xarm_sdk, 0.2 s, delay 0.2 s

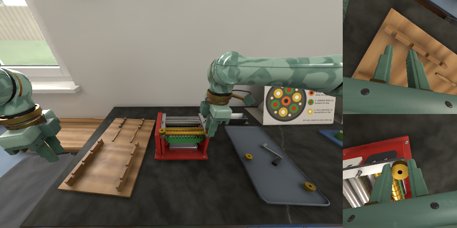R 479 -143 1067, 1 0 -100, -100 -2 -1, 23. L 388 341 1060, 0 1 -100, 97 26 0, 22. Base. Head -1 34. Camera 170 -1 1350, 83 -1 -56, -1 -100 0
right.set_servo_cartesian([478.5, -143.5, 1066.7, -179.7, 0.1, -88.9])
right.set_gripper_position(181)
left.set_servo_cartesian([388.1, 341.4, 1060.5, -180.0, -0.6, 105.0])
left.set_gripper_position(166)
base.move(0.0, 0.0, 0.0)
head.move(-0.6, 34.4)

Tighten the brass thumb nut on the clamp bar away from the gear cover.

right.set_servo_cartesian([479.8, -142.4, 1067.2, -180.0, 0.5, -140.7])
right.set_gripper_position(103)
left.set_servo_cartesian([388.7, 342.0, 1060.0, -179.9, -0.5, 105.0])
base.move(0.1, 0.0, 0.0)
